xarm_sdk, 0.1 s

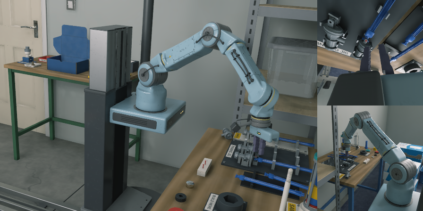R 600 -330 66, 5 -3 -100, 71 -70 6, 18. Base. Camera 639 -1493 566, -32 89 -31, 93 36 7
arm.set_servo_cartesian([600.3, -329.6, 65.7, 176.5, -0.7, 45.7])
arm.set_gripper_position(213)
base.move(0.0, 0.0, 0.0)

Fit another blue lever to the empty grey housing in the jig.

arm.set_servo_cartesian([625.3, -353.2, 65.2, 177.1, -4.2, 30.8])
base.move(-0.1, 0.0, 0.0)
